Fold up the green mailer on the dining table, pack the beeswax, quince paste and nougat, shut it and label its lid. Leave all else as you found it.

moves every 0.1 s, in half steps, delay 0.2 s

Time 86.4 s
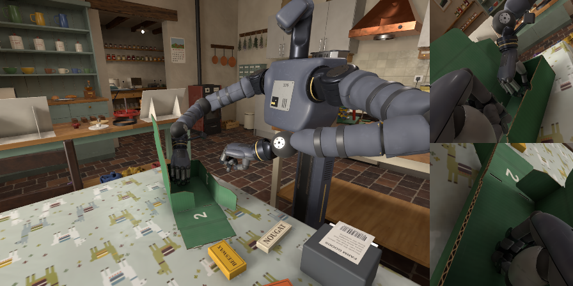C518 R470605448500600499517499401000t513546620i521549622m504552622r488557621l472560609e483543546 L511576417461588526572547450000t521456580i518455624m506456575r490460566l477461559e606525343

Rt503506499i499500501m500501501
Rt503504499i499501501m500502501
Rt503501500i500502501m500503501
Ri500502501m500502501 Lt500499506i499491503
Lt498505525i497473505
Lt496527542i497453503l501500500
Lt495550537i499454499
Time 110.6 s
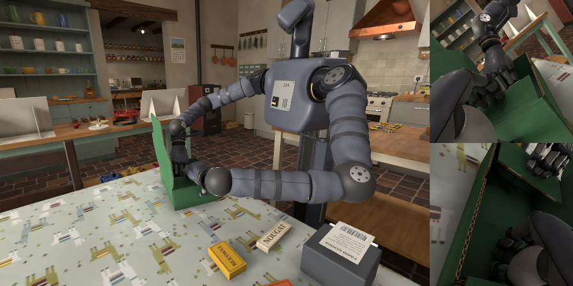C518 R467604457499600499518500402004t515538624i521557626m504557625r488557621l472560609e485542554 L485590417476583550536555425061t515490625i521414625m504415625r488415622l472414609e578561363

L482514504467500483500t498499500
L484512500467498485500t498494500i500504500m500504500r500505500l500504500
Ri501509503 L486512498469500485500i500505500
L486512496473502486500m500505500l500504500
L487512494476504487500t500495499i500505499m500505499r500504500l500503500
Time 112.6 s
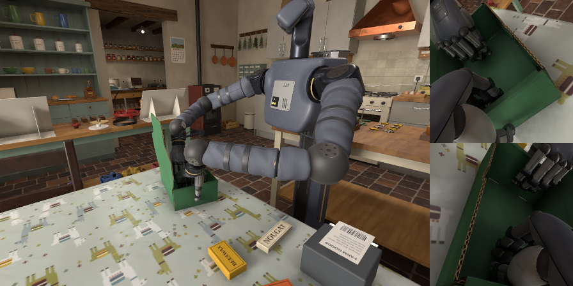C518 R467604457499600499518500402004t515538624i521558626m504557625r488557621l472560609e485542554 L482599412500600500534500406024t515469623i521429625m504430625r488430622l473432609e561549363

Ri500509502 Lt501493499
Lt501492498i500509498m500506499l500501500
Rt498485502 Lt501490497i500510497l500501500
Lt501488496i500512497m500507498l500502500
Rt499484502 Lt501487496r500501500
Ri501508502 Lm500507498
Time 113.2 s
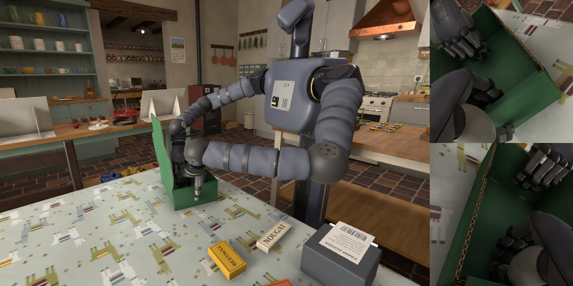C518 R467604457499600500518500402004t515538624i521558625m504557625r488557621l472560609e485542553 L482599412500600500534500406020t516467623i521431625m504432625r488432621l472435609e561549363

Ri501509503 Lt501486495i499512497
Lt501485495i499513497m500508498r500501500
Lt501484494i499514496
hold
Rt499487503 Lt501482493i499515496m500509497r500502500
Lt502481493
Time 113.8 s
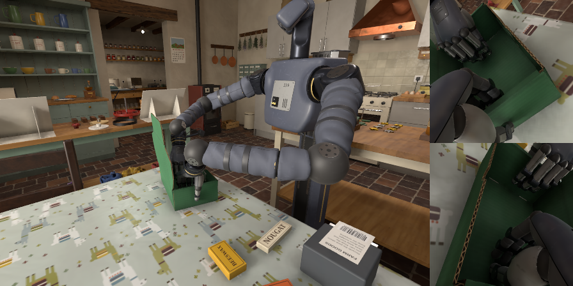C518 R467604456499600500518500402005t515536624i521556625m504557625r488557621l472560609e485542553 L482599412500600500534500406019t515466623i521432625m504432626r488433621l472436609e561549362

Rt499488503 Lt502480492i500516496
Rt499487502i500511502 Lt502479492m500509497r500502500
Rt499487502 Lt502478491i500516495r500503500
Lt502477490i499517495m500510497
Lt502476490r500503499
Ri501510503 Lt502475489i499518494r500504499
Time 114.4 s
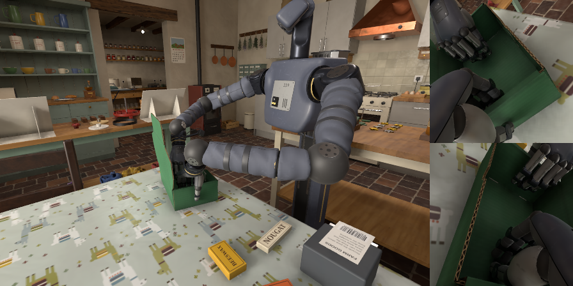C518 R467604457499600499518499402005t515537624i521557626m504557625r488557621l472560609e485542553 L482599412500600500534500406019t515466623i522432626m504433625r488434621l472436609e561549362

Lt503474488m500510496
Lt503471487i499520494m500512496l500502500
hold
Lt503470486i499520493r500504499
Lt503469485i499520493m501511496l500502500
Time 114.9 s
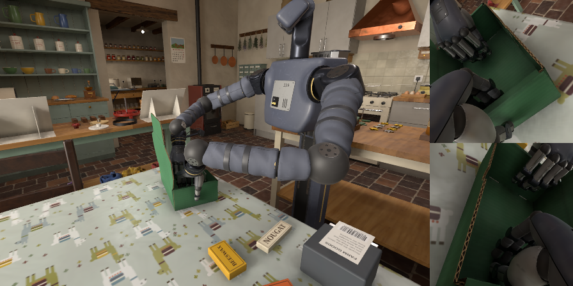C518 R467604457499600499518500402005t515537624i521556625m504557625r488557621l472560609e485542553 L482599412500600500534500406016t516465623i522433625m504434625r487435621l472437609e561549362

Lt504469484i499519493r500503499
Rt500488502 L491504504500502500500
Lt504471484i498517494m500508498r500502500l500502500
Lt504470483i498518493
Lt504469483i498519493r500502500l500502500
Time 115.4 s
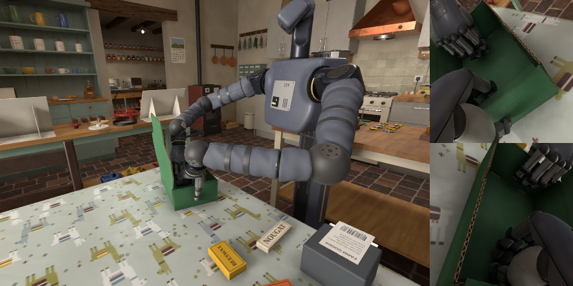C518 R467604457499600499518500402005t515536624i521556625m504557625r488557621l472560609e485542553 L483599411500600499534499406004t516459621i522440624m504441623r487440620l472439609e561549362

Lm500508496r501503500
hold
R498542516t500486502i501515502m500503500r500503500l500502500
R498524516i501516502
R499500512t500483502i501519502m500505500r500505500l500505500 Lt505468482m501508497r500503499
R502464492501496498500t500483502
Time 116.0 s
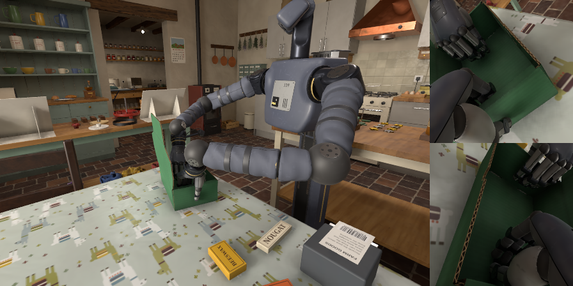C518 R467604457499600500518500402007t515536624i521558625m504558625r488559621l472560609e485542553 L483599411500600499533499406003t515459622i520441625m503441624r488442621l472442609e561549362

R506428471498494499500t500485500i500514500m500505500r500505500l500505500e482468481 Ll501502499
R510406455498492499500t500497500i499497499
R513416454t500507499i499491499l500503500 L501504496500498500500
R519448462496510501500t500511499 L501504498
R526478474489526501500t500511498i500497499 Li500520491r500504498l499500500
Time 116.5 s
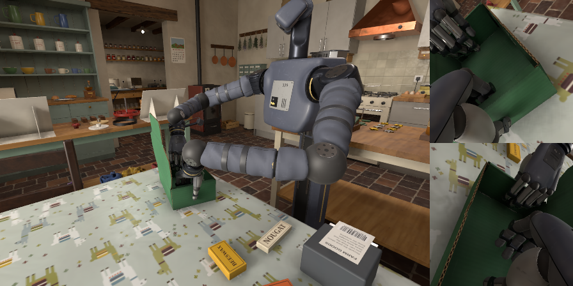C518 R468589451500600501522501403036t515518626i521574626m504564625r488565621l472567609e482536551 L482599412500600500533500406003t515459622i519440625m504441624r488442621l473443609e560549363

R530490479488532499500t500504499i500498499
R530492479488532499500m500501500r500501500
R530492479489532501500 L499504502l501501500
R531492477489534501500t500499500l500501500
R531492477488534499500
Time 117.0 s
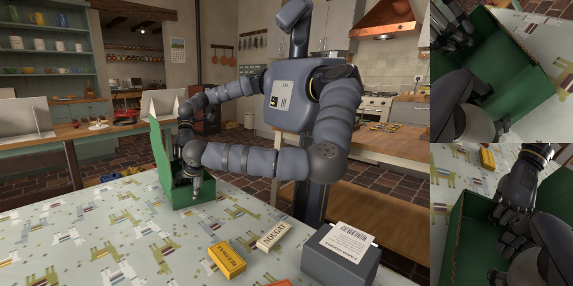C518 R475583444499600492499492400022t515528624i521566625m504565625r488566621l472568609e481535550 L482599412500600500534500406003t514459622i517441625m504441624r487442620l472443609e561549362

R531492477488532499500e506526491
R531492477487532501500e508530486
R532490475487532501500t500499500i500501500m500501500r500501500
R532490475488532499500 Lt505470483i503520491l499500500
R531492477490534499500l500501500
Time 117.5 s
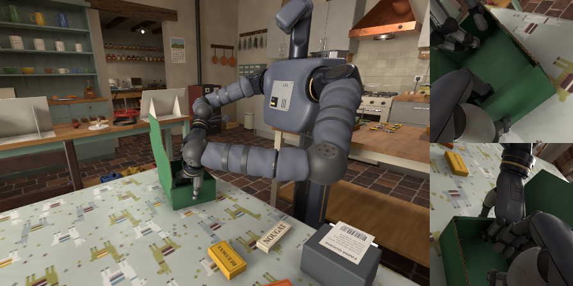C518 R484580437494598482470481407023t515528624i521566625m504566625r488566621l473569609e483541549 L482599412500600500534500406003t514459622i517441624m504441624r487442620l472443609e561549362

R529492477489534501500
R531492477489532501500
R531492477489532501500 Li500519492m501508497l501500500
R529490477489532501500
R524492482492524500500
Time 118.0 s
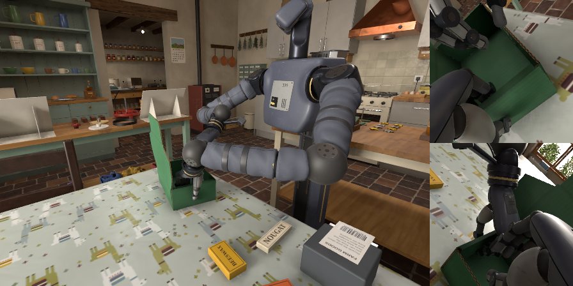C518 R492577431488596475443472422025t515527624i521567625m504567625r488567621l473569609e487553539 L481599412500600500534500406003t515459622i520441625m504441624r487442620l472443609e561549362

R516496488494516500500
R507500496
R502500499
R500500500500500500500
hold
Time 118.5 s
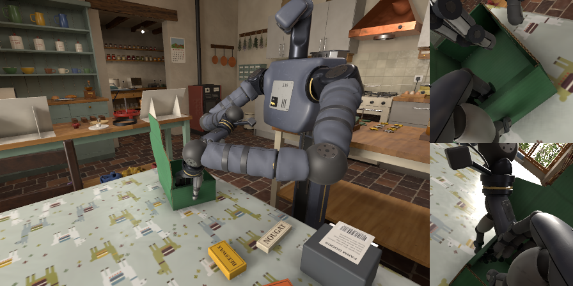C518 R496576427483594471432468434025t515527624i521567625m504567625r488567621l473569609e492560530 L481599412500600500534500406003t515459622i519441625m505441624r487442620l472443609e561549362

Rt501500500i500502500
Rt518508500i501515501m500507502r499502501
Rt541525491i502539497m500525505r498517503l498506500
Rt550544476i504561483m500557498r497536501l495516499
Rt534557460i504555477m500569483r496561486l490535490
Rt504556457i504537477m501555478r497557477l490541482
Rt488538469i502517486r498537479l493533481 Lt503470484r500504498l500501500
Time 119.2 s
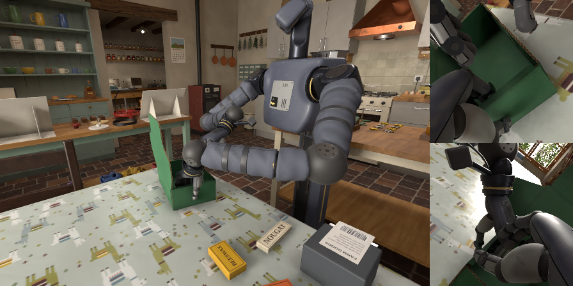C518 R496576427483594471432468435036t553547618i523604623m504593630r486584625l471576609e492560530 L481599412500600500534500406003t515459622i519441625m505441624r487442620l472443609e561549362

Rt493515486i501506494l497517488
Rt497499502i496489510m499491506r500501499l500505496
Rt497485511i490458526m499454518r501478513l501491507
Rt487472514i490426526m500410498r504426512l506456515
Rt475460508i495424514m502410461r507405477l514426493
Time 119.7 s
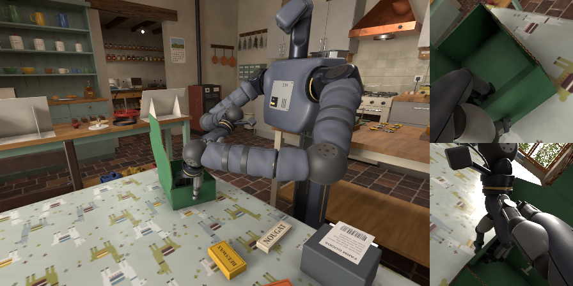C518 R496576427483594471432468435026t561601575i526639602m505646610r483640602l461619590e492560530 L481599412500600500534500406003t515459622i519441625m505441624r487442620l472443609e561549362

Rt467456495i500445500m502443452r506427451l515433466
Rr504470452l517465456
Rt486483495l508494476
Rt495496497m501500495r500500493l501499492
R498506493t498497499i500498500r500500498l500500497 Lt503473485i501518492m500507497
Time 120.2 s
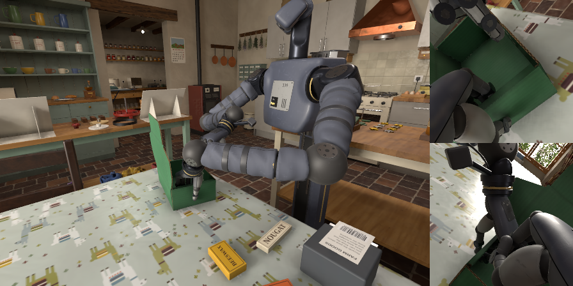C518 R496576427483594471432468435000t527551583i517551625m506544580r490540573l478539570e492560530 L481599412500600500534500406003t515459622i519441625m505441624r487442620l472443609e561549362

R488530470i500499500m500500497e502502484 Lt502476488i501516493m500506498r501503499
R482552452500498500500e507508475 Lt501479490i501514494m500505498l499500500
R487546463 L500504500t501481492i501512496m500504499r500502499
R495528486 Lt500482492i501511496
R500518500 Lt500483493m500504499l500499500
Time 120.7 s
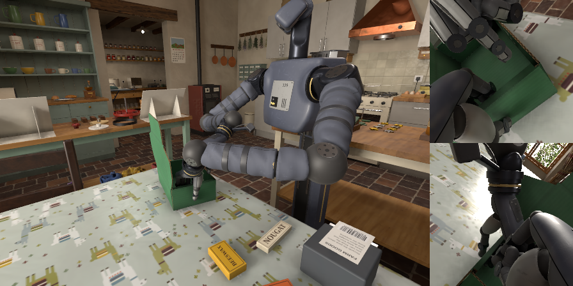C518 R494582421483594471432468434000t522544581i517548625m506543575r490540566l478539560e492561527 L481599412500600500534500406004t515459622i520440625m504441625r488442620l472443609e561549362

R499518504 Lt499484493i499510497l501499500
R499524502 Li499509497m500503499
R499530502 Lt500485494l501501500
R499536504 Lt500483494i499512496m500506498
R497538503 Lt500484494
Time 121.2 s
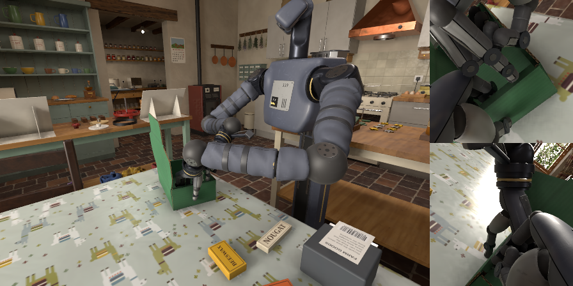C518 R493585420482594470433466434000t521544581i517548625m506543575r490540566l478539560e494563527 L481599412500600499534499406004t515459622i522440625m504440625r487442620l472442609e561549362

R497538503
Ri500499500
Ri500498499
hold
R498534501
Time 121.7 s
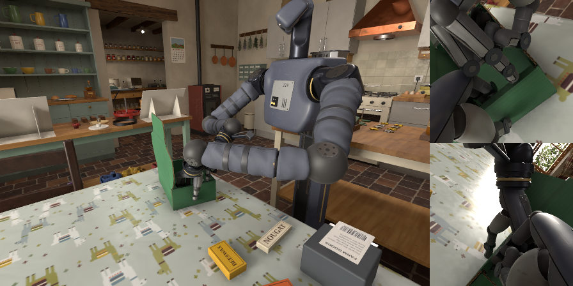C518 R493586420482593468433465435000t521544581i517549625m506543575r490540566l478539560e494564528 L482599412500600499534499406004t515459622i522440625m504441626r487442620l473443609e561549363

R498524501
R498508501i500499500 Lt500489496i499508498m500504499r501502499
R499490502e489488495 Lt500497499i500502500m500501500r500501500
R498472506 Lt500501500i500499500m500499500r500499500l500499500
R497456518i500501500 Lt500502500i500498500m500498500r499497500l500497500
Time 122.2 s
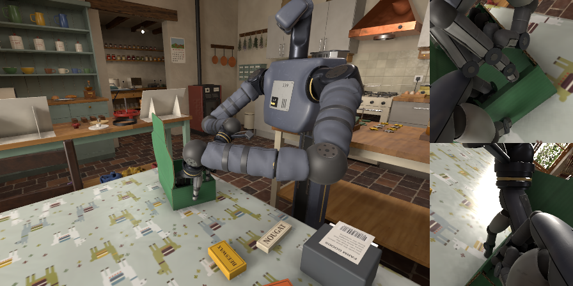C518 R493585420483594470432467434000t521544581i517547624m506543575r490540566l478539560e494563527 L481599412500600499534500406005t515460622i522439626m503440626r487442620l473443609e561549362

R496452536 Lt500499500i500500499m500500499r500499500l500499500
R485458564 Lt500501500i500499500m500499500r500499500l500499500
R474466586e484468589 L499498502t500505500i500496500m500495500r500496500l500495500
R469470597i500502501e490462605 L499492502t500515501i500488500m500488500r500490501l498486500
R469470597e497458609 L499482502i499490499m500490499l499487500
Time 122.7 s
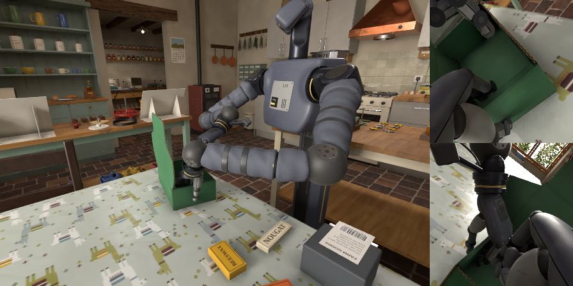C518 R492576428483594471432468434000t521543581i518545624m506543575r490540566l478539560e490559533 L482600412500600500534500406008t515461623i522438625m503439626r487440620l473441609e561549362

R469470597 L500462500i499495499m501495499r501493501l500491500
R472472596502498501500i499502501 L501442498t500505501i499500500m501499500
R476476597506490500500 L500426500e492466485
R481482592511482497500 L505426497500498500500t500506500i500496500m500495500r500494500l500494500e496464482
R488490575514476495500i500501500 L516444479498484499500t500508500i500493500m500493500r500492500l500492500
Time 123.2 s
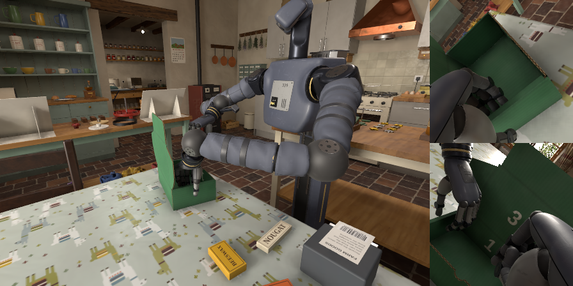C518 R483567456483594472433468433000t521544580i517547624m506543575r490540566l478539560e491547562 L481590412500600500534500406033t515477624i521428625m504429625r487429621l472427609e560546361

R497498557516470496500 L529464462496470501500t500504500i500497500m500497500r500496500l500496500
R501502548518468496500 L535474454496464501500t501510500i500491500m500491500r500491500l500491500
R502504546520468495500i500502501 L533476453496464501500t501504500i500496500m500496500r500496500l500496500
R501504550520470495500i500502501 L530480456496464501500t500512500i500488500m500488500r500488500l501492500
R501504550518470495500 L526484459496464501500t500503500i500498500m500498500r500497500l500498500
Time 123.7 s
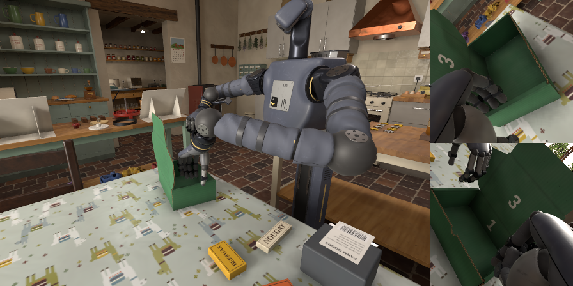C518 R482566475492598482452481415000t521543581i518545624m506543575r490540566l478539560e499530584 L487578404500600497553497415050t515486624i521420625m504420625r487420622l472417610e568539354

R503504549518468496500 L521490460496466501500t500510500i500491500m500491500r500490500l500491498
R503504544518468496500 L517494459496466501500i500494500m500494500
R503504536514476495500 L515498461496464501500
R501502525509484496500 L510502461496464501500
R501500513504492499500 L510502463496464501500m500499500
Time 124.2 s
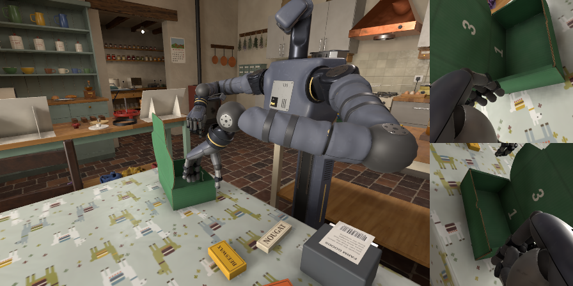C518 R483567488499600497477497403000t521544580i518547624m506543575r490540566l478539560e504522591 L493574392500600492578495437073t515497625i521409625m504409625r487408622l472407608e581535348

L510502463495464503500
L510502461495464503500
L512502462496464501500
L512502464496466501500
L510500463496466501500
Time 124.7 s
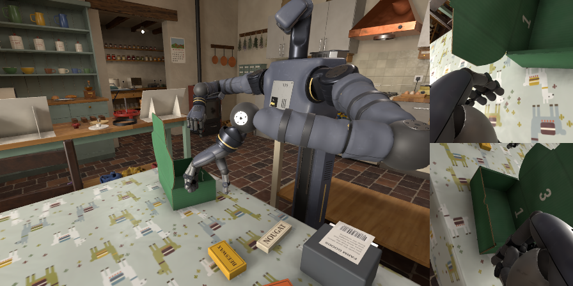C518 R483567490500600500482500402000t521544580i518547624m506543575r490540566l478539560e504521592 L496575382502599489594495467076t515499624i521408625m504408625r487407622l473407608e589533346

L510500461496464501500
L510502461494464500500
L510504463494464500500e509492496
L510502463496464501500
L510500461495464503500
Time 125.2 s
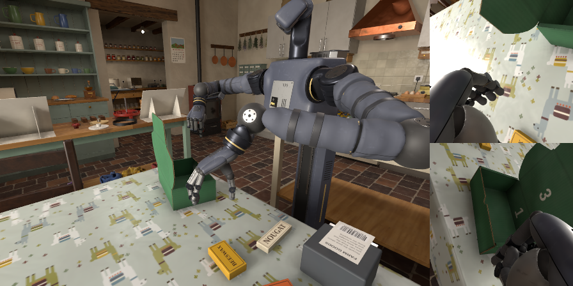C518 R483567490500600500482500402000t521544580i518547624m506543575r490540566l478539560e504521592 L499575372505599486600495500076t515499624i521408625m504408625r487407622l473407608e593532345

L512502462496464501500
L512502462496466501500
L510502463494466500500
L510504463494464500500
L509514465496464501500
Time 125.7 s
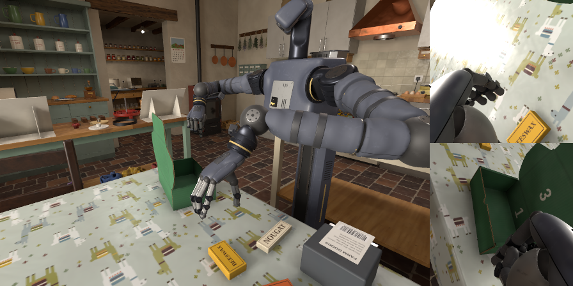C518 R483567490500600500482500402000t521544580i518547624m506543575r490540566l478539560e504521592 L502576361509598484595497532076t515499624i521408625m504408625r487407622l473407608e595531345

L509538467496470501500
L507560475496478501500
L504564486498488499500
L501550496500496500500
L500526500
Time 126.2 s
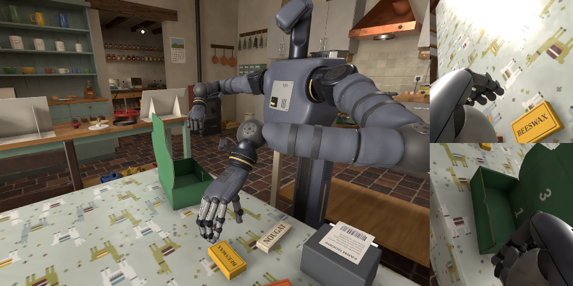C518 R483567490500600500482500402000t521544580i518547624m506543575r490540566l478539560e504521592 L504585353512598483583499556076t515499624i521408625m504408625r487407622l473407608e594535346

hold
hold
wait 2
L502498501
R501500502 L504496499
R503498503 L506496500
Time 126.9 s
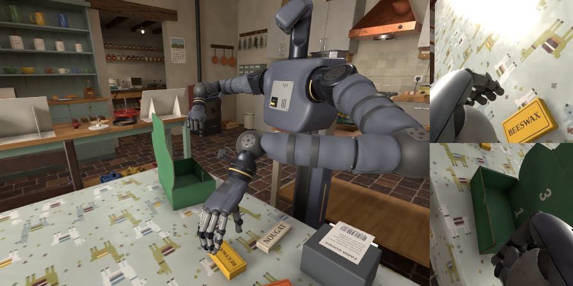C518 R483567490500600500482500402000t521544580i518547624m506543575r490540566l478539560e504521592 L504590353512598483582499557076t515499624i521408625m504408625r487407622l473407608e594537346

R503498503
hold
hold
L500530500t500498500i500502500m500502500r500502500l500501500
L502560501t500495500m500501500r500505500l500504501
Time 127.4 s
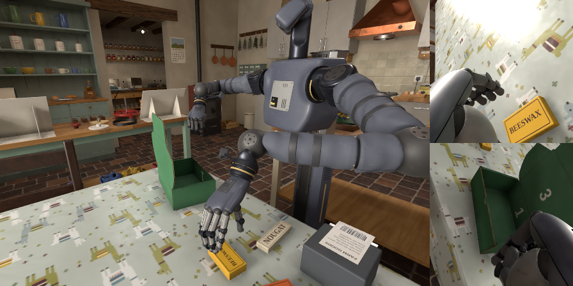C518 R484567491500600500482500402000t521544580i518547624m506543575r490540566l478539560e505521592 L505589353512598483582499557076t515499624i521408625m504408625r487407622l473407608e595537346

L502566501t500497500i500503500m500503500r500503500l500503501
L501552498t500497500m500501500r500506500l499503500e496512505
L500536500t500493500i500504500m500503500r500505500l499501500
L500522500t500495500i500505500m500505500r500505500l499501499
Lt500496500i500505500r500503500l499499499
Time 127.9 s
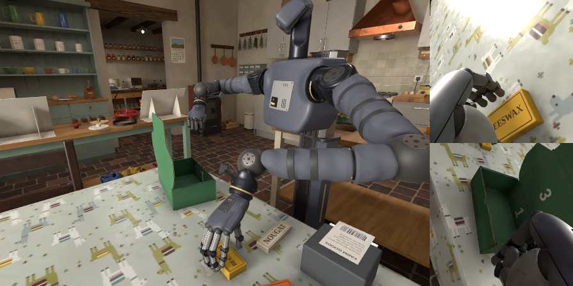C518 R484567491500600500482500402000t521544580i518547624m506543575r490540566l478539560e505521592 L505602353512598483582499557069t515495624i521411625m504410625r487413622l473414610e595540348

L500502500t500498500i500504500m500505500l499497498
Lt500497500i500502500m499500500r500503500l499500498
Lt500492500i500504500m500501500r500504500l499501498
Lt500488499i500506500m500502500r500504500
Lt500489499i500507500m500504500r500503500l499501499
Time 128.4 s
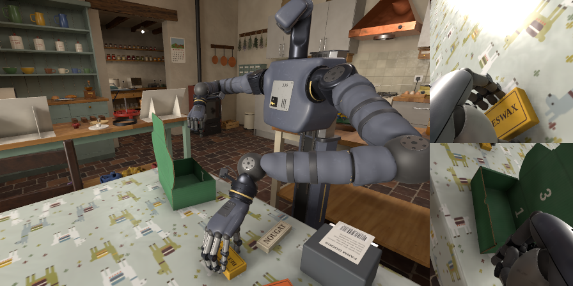C518 R484567491500600500482500402000t521544580i518547624m506543575r490540566l478539560e505521592 L505604353512598483582500557058t515489624i521416625m504416625r487417622l473417611e595541348

Lt500490499i500507500m500505500r500504500l500503500
Lt500491498i500508499m500505499r500502500l500504500
Lm500504499l500504500
Lt500490498i500508499m500504499r500502500l500503500
Lt500490499m500503500
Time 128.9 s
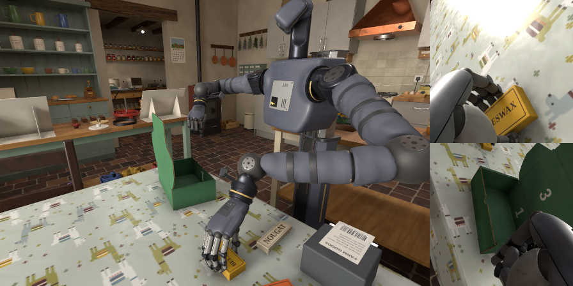C518 R484567491500600500482500402000t521544580i518547624m506543575r490540566l478539560e505521592 L505604353512598483582500557046t516481624i521420625m504420625r487420622l473422609e595541348

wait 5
L500456500
L500410500
L499386502500504500500
L499392510500508500500
L494414521500520500500
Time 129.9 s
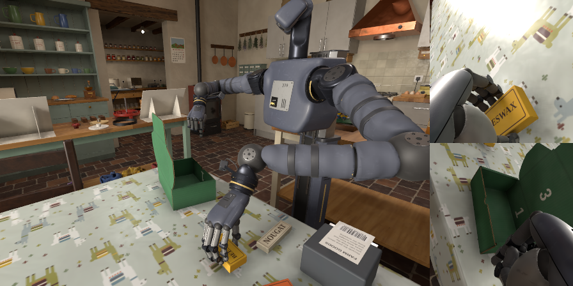C518 R483567490500600500482500402000t521544580i518547624m506543575r490540566l478539560e505521592 L505595353512598483582499557046t516482624i521421625m504420625r487421622l473424609e595538347

L492444531500530500500
L490472537500536500500
L490490539500538500500
L490498539500538500500
L490500537500538500500
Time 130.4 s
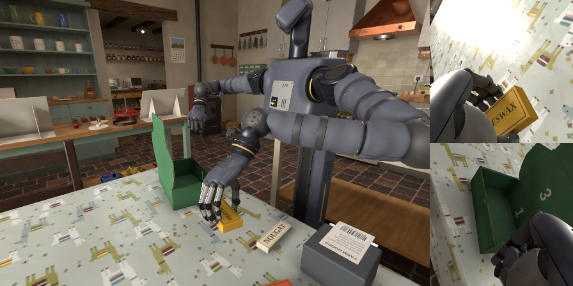C518 R484567491500600500482500402000t521544580i518547624m506543575r490540566l478539560e505521592 L503576359508598481592500539046t516482624i521421625m504420625r487421622l473424609e596532345

L490498537500538500500e501490498
L490498537500538500500
L492498537502536501500
L491498539502536501500
L490498537500538500500
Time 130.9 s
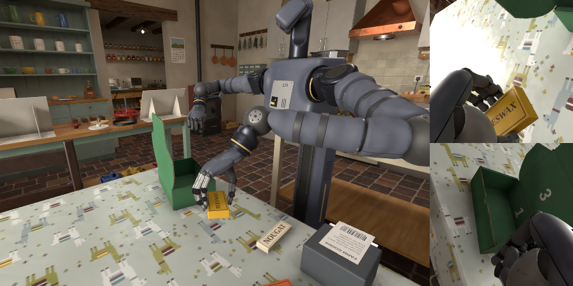C518 R484567491500600500482500402000t521544580i518547624m506543575r490540566l478539560e505520592 L501576368502598479600499508046t516482624i521421625m504420625r487421622l473424609e596530344

L490498537500538500500
L490500537500536500500
L490500539500536500500t499489498r501502499
L490498539502538501500
L490498537502538501500
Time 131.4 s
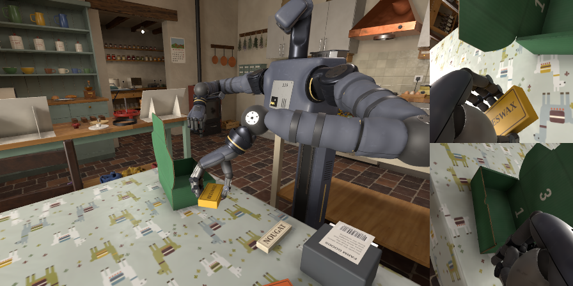C518 R484567491500600500482500402000t521544580i518547624m506543575r490540566l478539560e505520592 L498575378495598480596499473046t516482624i521421625m504420625r487421622l473424609e594531345

L491498535500538500500
L490498537500538500500
L490498537500536500500
L489498541500536500500
L481500553500536500500
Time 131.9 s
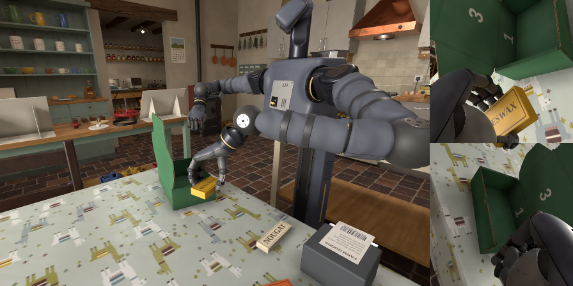C518 R484567491500600500482500402000t521544580i518547624m506543575r490540566l478539560e505520592 L495575389488598483579499439046t515482624i521421625m504420625r488421621l473424609e589532345

L473502567502536501500
L461506583500528500500e425516523
L453506591500520500500
L449506596500512500500
L451508597500510500500
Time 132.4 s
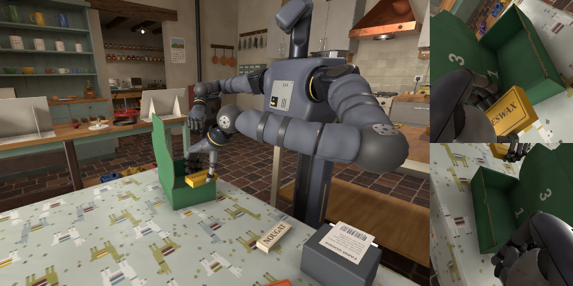C518 R484567491500600500482500402000t521544580i518547624m506543575r490540566l478539560e505520592 L490576403484598488558500419046t515482624i521421625m504420625r488421621l473424609e576536349

L451508597499510502500
L449506596501510502500
L449506596502510501500
L450506592500508500500
L461506574499506502500
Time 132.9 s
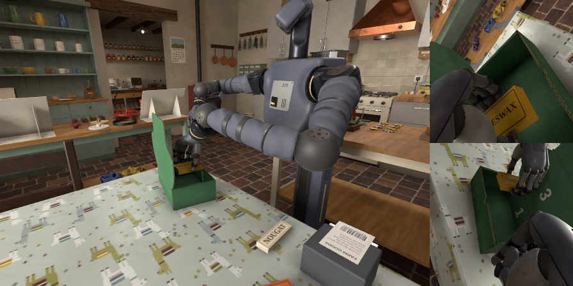C518 R484567491500600500482500402000t521544580i518547624m506543575r490540566l478539560e505521592 L475578431482598490547499412046t515482624i521421625m504420625r488421621l473424609e553541363

L474504551499504502500e463496536
L487500524
L496498507502502501500
hold
hold
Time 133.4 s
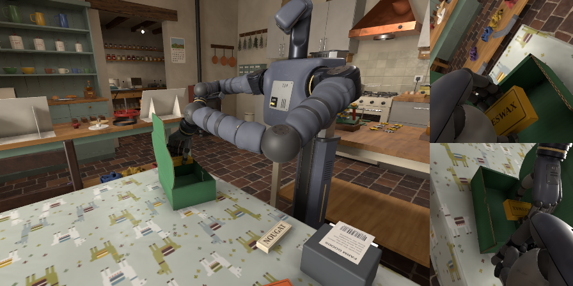C518 R484567491500600500482500402000t521544580i518547624m506543575r490540566l478539560e505521592 L466580448482598490543499410046t515482624i521421625m504420625r488421621l473424609e540541376

L502540499
L502580499t501489498r500501500
L501602498
L501592498
L502566499
